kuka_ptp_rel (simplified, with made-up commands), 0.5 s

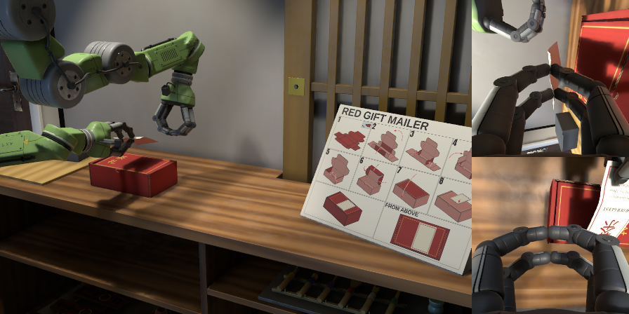R joints 3 24 61 12 68 -154 -34, 551 -213 152, -31 6 -95, -11 99 10, 0, tips 18 -9 130, 18 4 130, -18 6 130, -18 -7 130. L joints -68 -10 21 88 -50 -84 100, 460 -122 161, 98 1 -20, -20 1 -98, 0, tips 19 5 146, 18 -7 146, -18 -1 145, -18 12 145. Torso joints 757. Base. Camera -675 -1100 572, 83 46 -31, 48 -88 -2

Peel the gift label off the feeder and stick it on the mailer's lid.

R: PTP_REL {A1 -0.02, A2 -0.06, A3 0.09, A4 -0.04, A5 0.02, A6 -0.01, A7 0.03}
R: GRIP(0.1)
R: SET_middle({middle_x 0.0, middle_y -1.0, middle_z 0.0})
L: PTP_REL {A1 -0.03, A2 -0.06, A3 0.03, A4 0.07, A5 0.04, A6 -0.05, A7 -0.03}
